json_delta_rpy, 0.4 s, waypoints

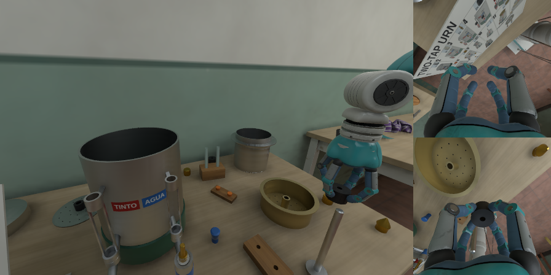R 249 -448 165, 0 1 -100, -98 20 0, 34, tips 0 -23 123, 24 0 123, 0 24 123, -23 0 122. L 354 354 332, 0 -1 -100, -10 -100 1, 30, tips 0 22 123, 22 0 123, 0 -22 123, -22 0 123. Base. Camera 156 -47 398, 80 -48 -35, -51 -86 0

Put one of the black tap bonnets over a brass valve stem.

{"right": {"position": {"x": 32.5, "y": 42.4, "z": 72.5}, "rotation": {"roll": 0.1, "pitch": -0.5, "yaw": 41.8}, "grip": 0.15, "thumb": {"thumb_x": 0.0, "thumb_y": 12.1, "thumb_z": -5.1}, "index": {"index_x": -16.2, "index_y": 0.0, "index_z": -7.0}, "middle": {"middle_x": 1.0, "middle_y": -17.1, "middle_z": -7.0}, "ring": {"ring_x": 15.0, "ring_y": 0.0, "ring_z": -6.0}}, "left": {"position": {"x": 0.2, "y": -0.1, "z": 0.0}, "thumb": {"thumb_x": 0.0, "thumb_y": 0.5, "thumb_z": -0.5}, "index": {"index_x": 0.1, "index_y": 0.0, "index_z": 0.0}, "ring": {"ring_x": 0.1, "ring_y": 0.0, "ring_z": 0.0}}}
